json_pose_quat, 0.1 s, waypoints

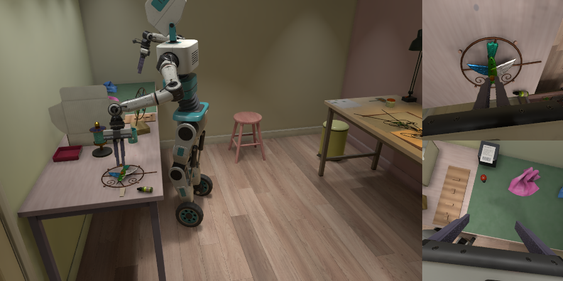R 431 -247 1072, 31 14 -94, 41 -91 0, 128. L 141 752 850, -15 40 -90, -94 -35 0, 13. Base. Camera -531 1921 1579, 17 -88 -43, -98 -18 -2
{"right": {"position": [0.431, -0.247, 1.072], "rotation": [0.036, -0.963, -0.205, -0.171], "gripper": 0.128}, "left": {"position": [0.141, 0.752, 0.850], "rotation": [0.123, -0.802, 0.556, 0.180], "gripper": 0.013}, "base": [0.000, 0.000, 0.000]}

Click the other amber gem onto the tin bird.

{"left": {"position": [0.138, 0.754, 0.834], "rotation": [0.124, -0.802, 0.556, 0.180], "gripper": 0.000}}
